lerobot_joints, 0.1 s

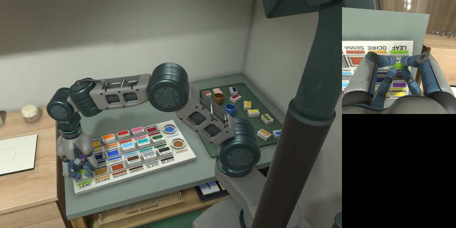R joints -6 -56 40 71 0 69 19, 442 442 52, 0 0 -100, 73 69 0, 24, tips 0 -21 156, 21 0 156, 0 21 156, -21 0 156. Torso joints 530. Base. Camera -250 427 774, 72 -31 -62, -39 -92 0
{"j1.pos": -6.4, "j2.pos": -56.4, "j3.pos": 39.5, "j4.pos": 71.2, "j5.pos": 0.0, "j6.pos": 69.1, "j7.pos": 19.4, "grip.pos": 15, "thumb_x.pos": 0.0, "thumb_y.pos": -21.4, "thumb_z.pos": 156.4, "index_x.pos": 20.5, "index_y.pos": 0.0, "index_z.pos": 156.1, "middle_x.pos": 0.0, "middle_y.pos": 21.3, "middle_z.pos": 155.9, "ring_x.pos": -20.5, "ring_y.pos": 0.0, "ring_z.pos": 156.1, "t1.pos": 530.0, "forward.pos": 0.0, "left.pos": 0.0, "turn_left.pos": 0.0}

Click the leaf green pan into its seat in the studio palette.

{"j1.pos": -5.1, "j2.pos": -57.9, "j3.pos": 42.3, "j4.pos": 70.2, "j5.pos": -0.1, "j6.pos": 67.6, "j7.pos": 19.7, "grip.pos": 14, "thumb_x.pos": 0.0, "thumb_y.pos": -20.3, "thumb_z.pos": 157.2, "index_x.pos": 20.1, "index_y.pos": 0.0, "index_z.pos": 157.2, "middle_x.pos": 0.0, "middle_y.pos": 21.1, "middle_z.pos": 157.4, "ring_x.pos": -19.2, "ring_y.pos": 0.0, "ring_z.pos": 157.1, "t1.pos": 528.5, "forward.pos": 0.0, "left.pos": 0.0, "turn_left.pos": 0.0}
